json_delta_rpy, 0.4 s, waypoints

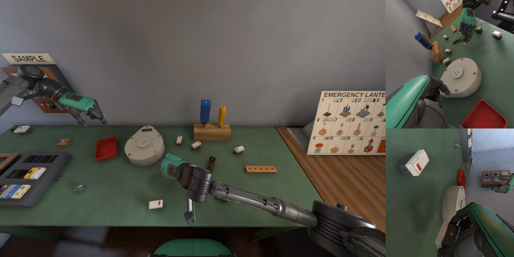R 402 65 74, 69 -12 -71, 15 99 -2, 26, tips 15 18 124, 15 73 125, 6 45 62, -10 42 56, -22 41 51. L 533 412 175, -1 -1 -100, -9 100 -1, 43, tips 15 -7 125, 15 -87 126, 6 -44 74, -10 -40 66, -22 -39 59. Base. Head 0 38. Camera 133 0 537, 72 0 -70, 0 -100 0

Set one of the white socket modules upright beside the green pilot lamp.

{"right": {"position": {"x": -25.0, "y": 0.0, "z": 0.0}, "rotation": {"roll": 4.9, "pitch": 38.8, "yaw": 0.9}, "grip": 0.11, "thumb": {"thumb_x": 1.1, "thumb_y": 16.0, "thumb_z": -3.0}, "index": {"index_x": 2.0, "index_y": -14.1, "index_z": -3.0}, "middle": {"middle_x": 0.0, "middle_y": -0.1, "middle_z": 0.5}, "ring": {"ring_x": 0.7, "ring_y": -0.7, "ring_z": 0.2}, "little": {"little_x": 0.6, "little_y": -0.5, "little_z": 0.4}}, "left": {"position": {"x": -0.2, "y": -0.7, "z": 0.0}, "thumb": {"thumb_x": 0.0, "thumb_y": -0.1, "thumb_z": 0.0}, "index": {"index_x": 0.0, "index_y": -0.1, "index_z": 0.0}, "middle": {"middle_x": 0.0, "middle_y": 0.1, "middle_z": 0.0}, "ring": {"ring_x": -0.1, "ring_y": 0.0, "ring_z": 0.1}, "little": {"little_x": 0.2, "little_y": 0.0, "little_z": 0.0}}, "base": {"forward": -0.1, "left": -0.5, "turn_left": 0.0}}
